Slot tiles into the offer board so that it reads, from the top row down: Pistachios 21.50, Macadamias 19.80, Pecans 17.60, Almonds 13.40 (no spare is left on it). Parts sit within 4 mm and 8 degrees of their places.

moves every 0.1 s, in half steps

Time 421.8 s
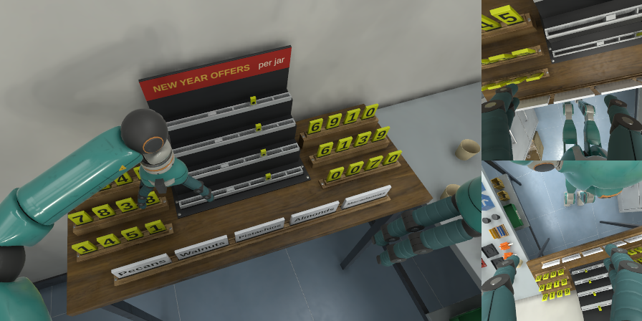C556 R553587279499600501400499498126t500425646i512574647m488574647e605564237 L455653328500600500600500503126t500575645i512426647m488426647e399612283

Rt500501500i500499500m500499500 Lt500499500i500501500m500501500
R500500500500478500500t500509500i500491500m500491500 L500488476500492500500t500491500i500509500m500509500
R500500500500444500500t500512500i500488500m500488500 L501470439500480500500t500488500i500512500m500512500
R500500500500424500500t500511499i500489499m500489499 L499468439500456500500t500489500i500511500m500511500
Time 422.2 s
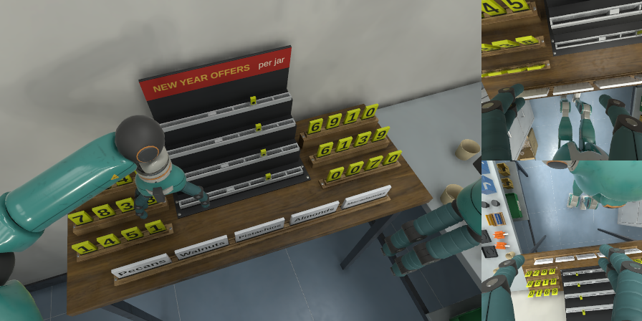C556 R553587279499600501404500471111t500435646i512563647m488563647e605565238 L456649321500600500599500514111t500565646i512436647m488436647e397611281

R500500498500418500500t500508499i500490499m500490499e509512520 L500484467500426500500t500492500i500511500m500511500
R500500500500416500500t500506500i500489500m500489500 L501498494498408500500t500494500i500511500m500511500
R502500502500416500500t500506500i500488500m500488500 L502502502498404500500t500494500i500511500m500511500
R500500502500418500500t500506500i500488500m500488500e500502502 L500500500500404500500t500494500i500511500m500511500
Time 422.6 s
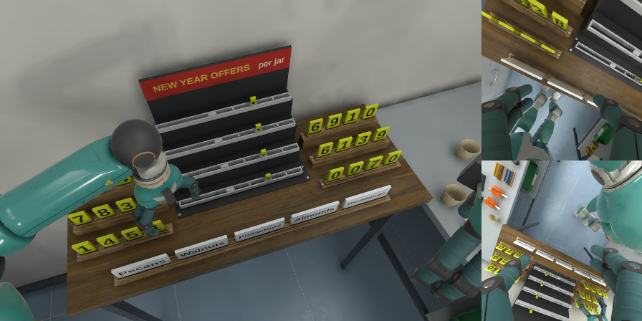C556 R553587279499600501440500420089t500444646i512550647m488550647e607567242 L456648319500600500569500573090t500557646i512449647m488449647e395608279

R498500500500418500500t500507500i500488500m500488500 L500498498500404500500t500493500i500511500m500511500
R498500498500416500500t500508500i500488500m500488500e500498498 L500498500500402500500t500492500i500511500m500511500e499484494
R500500500500416500500t500509500i500488500m500488500 L500500502500404500500t500492500i500511500m500511500
R500500500502438500500t500509500i500488500m500488500e501500496 L500500500500428500500t500491500i500512500m500512500
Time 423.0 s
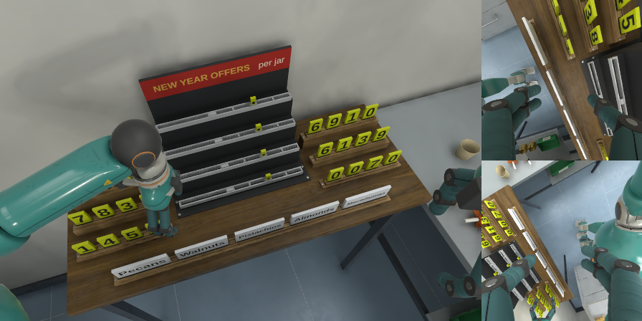C556 R553587279499600501496501400065t500453646i512536647m488536647e606567242 L456648318500600500506500600068t500548646i512462647m488462647e395605278

R502502500500472500500t500509500i500488500m500488500 L500502500500466500500t500491500i500512500m500512500
Rt500509500i500488500m500488500 Lt500491500i500512500m500512500
Rt500511500i500489500m500489500 Lt500489500i500512500m500512500
Rt500512500i500495500m500495500 Lt500488500i500506500m500506500
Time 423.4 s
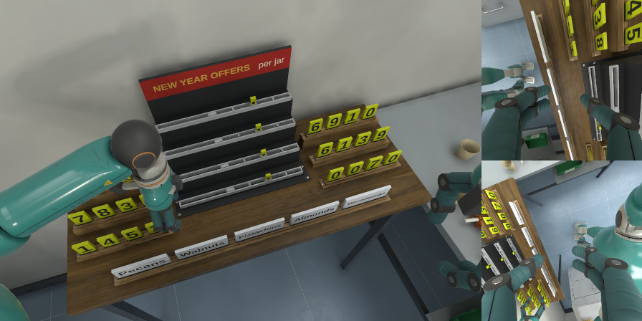C556 R553587279499600501502501400040t500465646i512522647m488522647e606567241 L456648319500600500497500600042t500536646i512476647m488476647e395605278

Rt500512500i500496500m500496500 Lt500487500i500505500m500505500
Rt500512500 Lt500487499 B505496505
Rt500507498i500493498m500493498 Lt500492498i500508498m500508498 B513490512
Rt500503500i500499500m500499500 Lt500496500i500501500m500501500 B522483521
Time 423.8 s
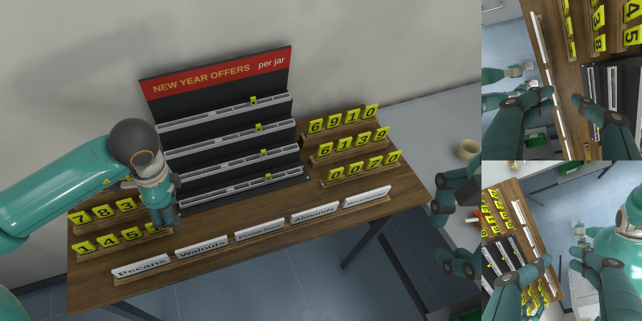C556 R553587283499600501505501400023t500478645i512518646m488518646e608567245 L455648320500600501495499600023t500522645i512482646m488482646e396605278

R504502509t500505499i500497499m500497499 Lt500498500 B530478528
Rt500512497i500493498m500493498 B537473534
Rt500501501i500502501m500502501 Li500499500m500499500 B542470539
Rt500497501 B543468541
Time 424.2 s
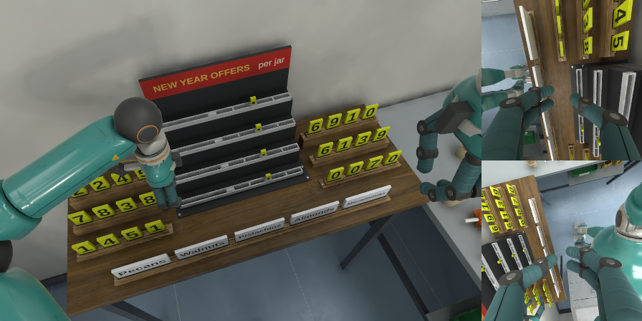C556 R556587305499600501515501401015t500483644i512516646m488516646e613567271 L454648332500600500485500599023t500521645i512480647m488480647e399605283

B544468542
B542470540
L498500499 B538473536
B531477530
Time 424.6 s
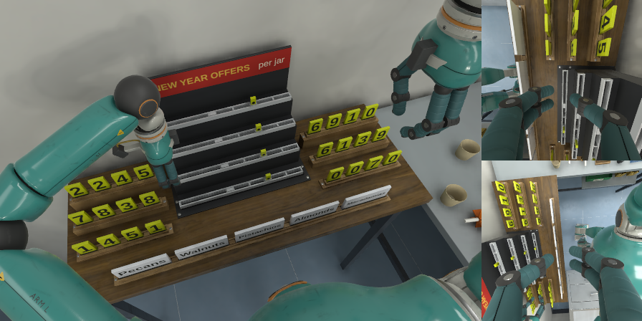C556 R555587329499600500527500404022t500479645i512519647m488519647e616567302 L451648343500600500473500596023t500521645i512480647m488480647e402605288

B524482523
B516488515
B507495506
hold
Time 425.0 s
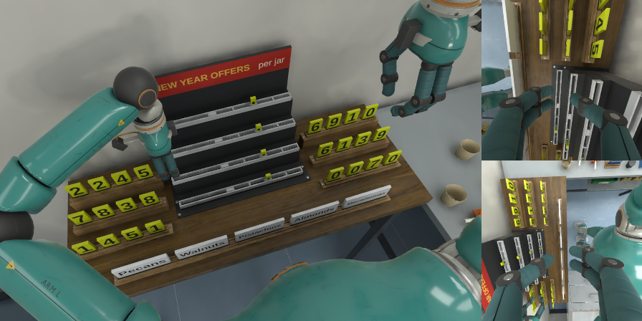C556 R554587337499600500530500405022t500479645i512519647m488519647e616567315 L450648347500600500470500595023t500521645i512480647m488480647e403605291

hold
hold
hold
hold
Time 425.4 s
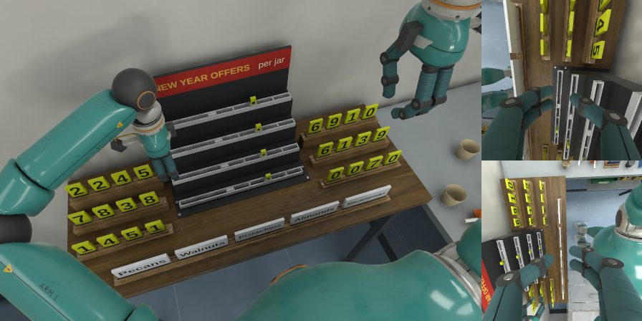C556 R554587336499600500530501405023t500479645i512519647m488519647e616567315 L450648347500600500470500595023t500521645i512480647m488480647e403605290

hold
hold
hold
R503500504
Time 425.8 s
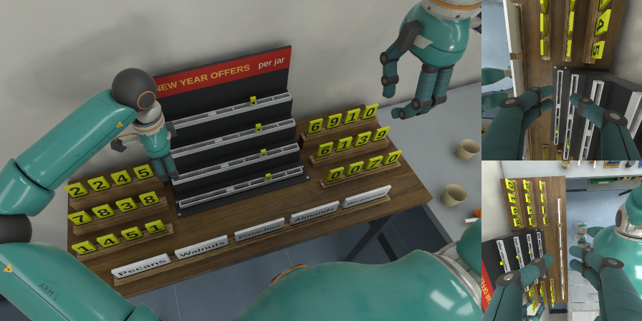C556 R554587336499600500530501405023t500479645i512519647m488519647e616567315 L450648347500600500470500595023t500521645i512480647m488480647e403605290

R508500506502504501500
R514500512504506502500
R521500515504508502500e518504491
R529502522504512504500e525506486
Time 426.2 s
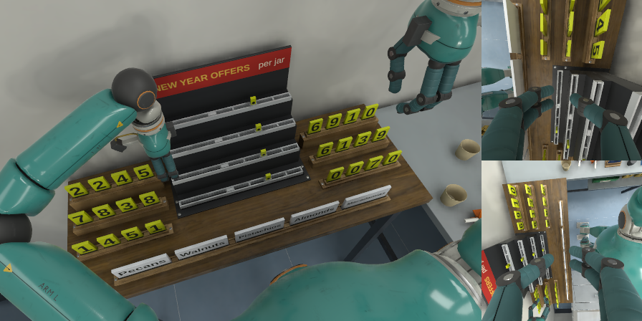C556 R558587339498600503525503403023t500479645i512519647m488519647e618568314 L450648347500600500470500595023t500521645i512480647m488480647e403605290

R537504525506514505500e530510486
R542504528506514505500e533512488
R548506533506516505500e535514488
R554510536506518505500e538518488
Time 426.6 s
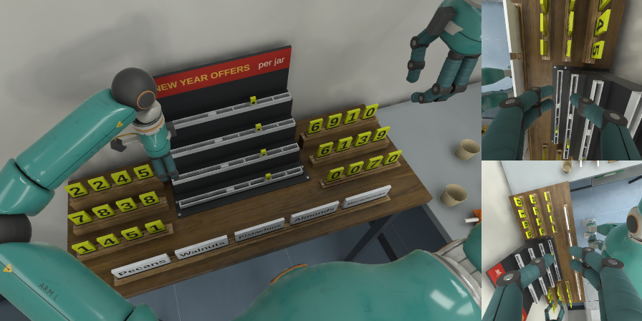C556 R568588346494600508513509401023t500479645i512519647m488519647e625570311 L450648347500600500470500595023t500521645i512480647m488480647e403605290

R559516539505518507500e539524489
R562518538505518507500e543528490
R564526541503518508500e544534493
R566532542503518508500e543536495
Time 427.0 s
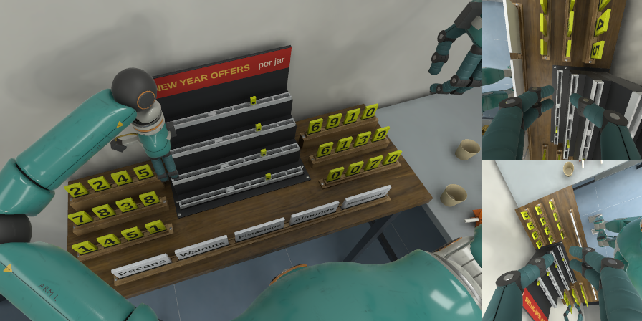C556 R581593354489599512499511401023t500479645i512519647m488519647e635576309 L450648347500600500470500595023t500521645i512480647m488480647e403605290

R563540543501516507500e543542499
R561548544498514508500e540546505
R554558545498512508500e537550507
R545564543496510507500e532552512
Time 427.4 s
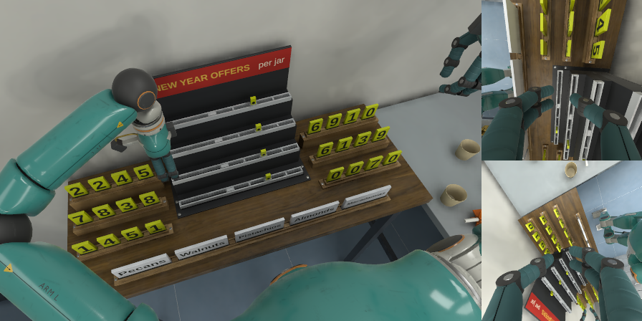C556 R594604364484598512488510401023t500479645i512519647m488519647e644587310 L450648347500600500470500595023t500521645i512480647m488480647e403605290

R537570543495508506500e529554519
R526576542496504504500e523554525
R513580540495500502500e516554530
R501582538493496501500e507552535
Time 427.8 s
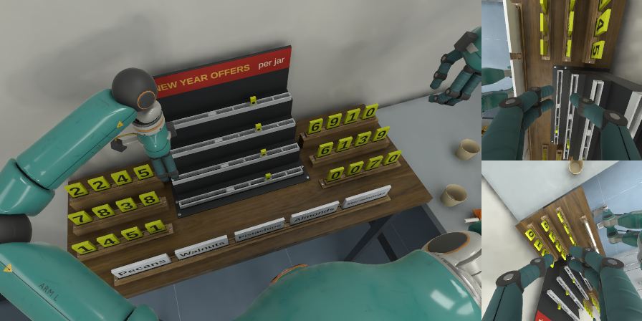C556 R598621373481598508486505401023t500479645i512519647m488519647e649599315 L450648347500600500470500595023t500521645i512480647m488480647e403605290

R489582535493494501500e503552538
R479580532494492499500e497546541
R463580533496488498500e489544548
R454580528496486496500e481538551
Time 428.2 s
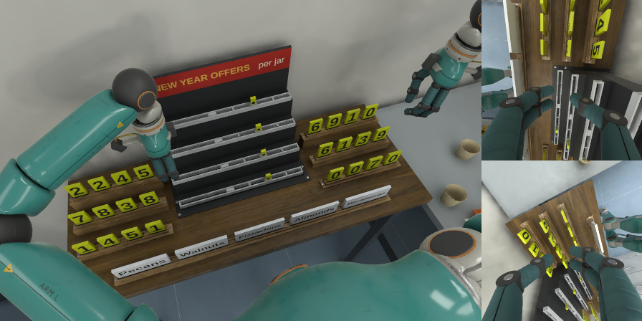C556 R593638380481598502492501400023t500479645i512519647m488519647e648609324 L450648347500600500470500595023t500521645i512480647m488480647e403605291

R453570521496484496500e478532547
R452562516496482494500e476524544
R451556513499482493500e472516542
R448550510500482491500e471514539
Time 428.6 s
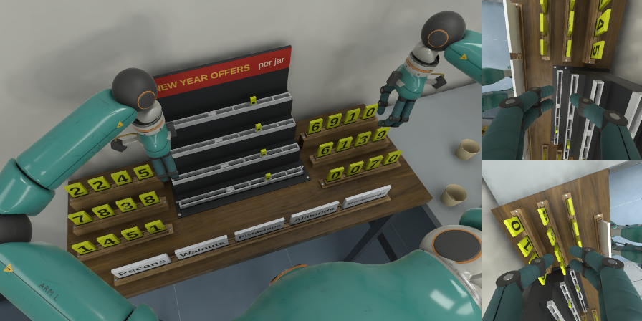C556 R583651384486599498506499400023t500479645i512519647m488519647e643615334 L450648347500600500470500595023t500521645i512480647m488480647e403605291

R450544506502482492500e470512537
R454538506502484492500e469508534
R458532503502484492500e472504529
R462528501502484492500e471498526
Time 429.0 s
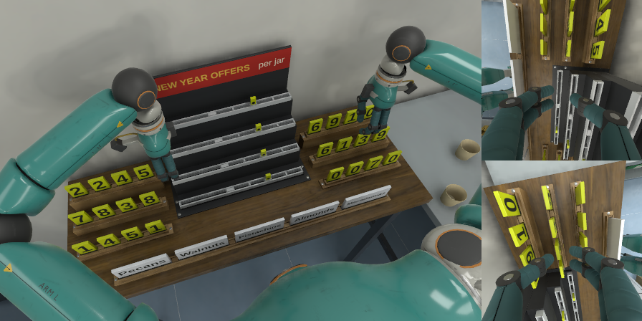C556 R573659385493600498518499402023t500479645i512519647m488519647e636616342 L450648347500600500470500595023t500521645i512480647m488480647e403605291

R466524501504486493500e476498521
R472518502504488493500e478498518
R478516500504490493500e478496516
R482512500503492495500e485500512
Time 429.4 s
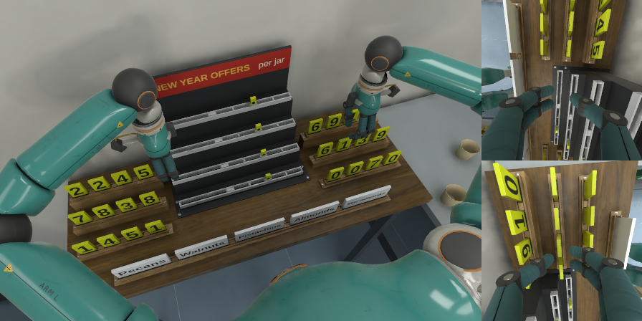C556 R567663385499600500527500404023t500479645i512519647m488519647e631616346 L450648347500600500470500595023t500521645i512480647m488480647e403605291

R487506500502494496500e489500508
R494504499e494498504
hold
hold
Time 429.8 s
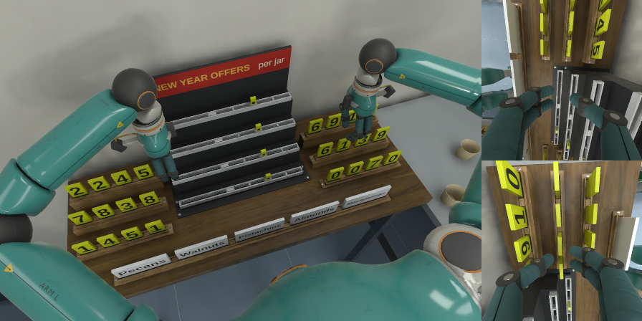C556 R566664385500600500528500404023t500479645i512519647m488519647e629616348 L450648347500600500470500595023t500521645i512480647m488480647e403606291

hold
hold
R500502500 L533508497
R501506503 L568516494
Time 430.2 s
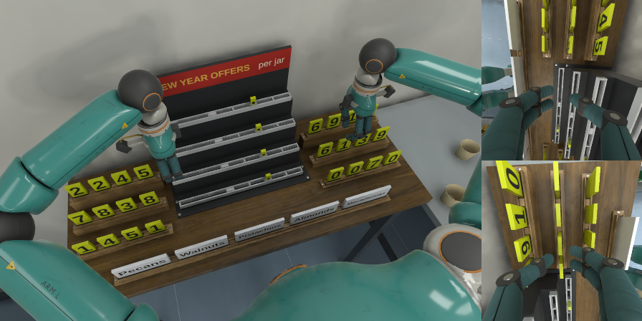C556 R566664385500600500528500404023t500479645i512519647m488519647e629616348 L454649346500600500470500595023t500521645i512480647m488480647e404606292

R501508503 L590520490
R501508503 L597524486
R499506502 L598526484
R499508502 L598528484
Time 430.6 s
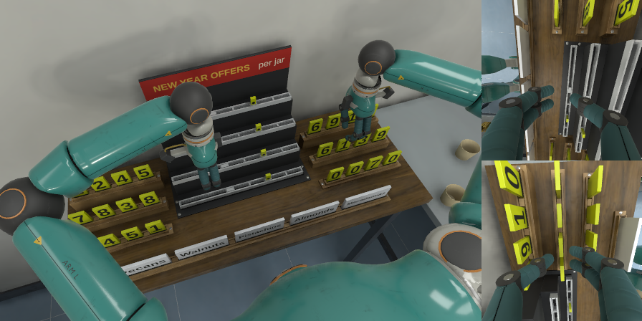C556 R566666386500600500528500404023t500479645i512519647m488519647e629616348 L475654343500600500470500595023t500521645i512480647m488480647e412606302

R502508501 L599528485500502500500e553500551
R502508501 L598528484e560498550
R502506501 L597528482e562502549
R499508502 L597530482e568510548
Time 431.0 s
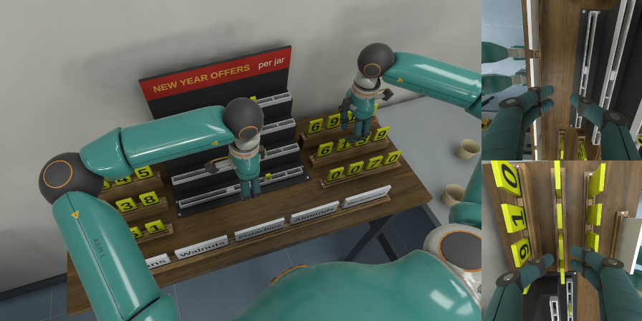C556 R566668386500600500528500404023t500479645i512519647m488519647e629617348 L497661339499600500471500596023t500521645i512480647m488480647e425607314

R499506502 L598528484e576504545
R500508500 L598532484
R502506501 L596534483
R500508500 L595534485
